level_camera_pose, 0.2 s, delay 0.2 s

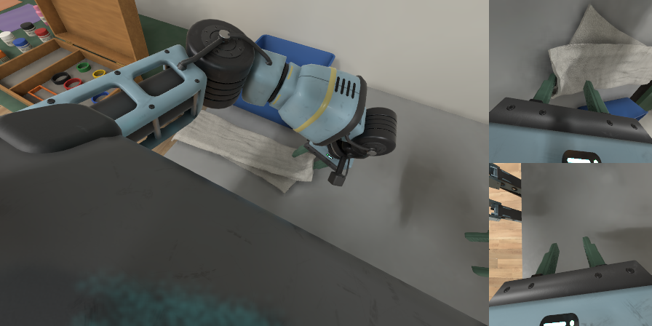R 410 363 26, -47 87 17, 33 0 95, 47. L 175 471 281, -34 91 25, -80 -42 43, 53. Base. Head 29 60. Camera 504, 0 87 50, 100 0 0
R603591256453587517533500595047 L544618320466591525420458543053 B500500500 E500500

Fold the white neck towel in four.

L542616321466591525420458543056 E499500
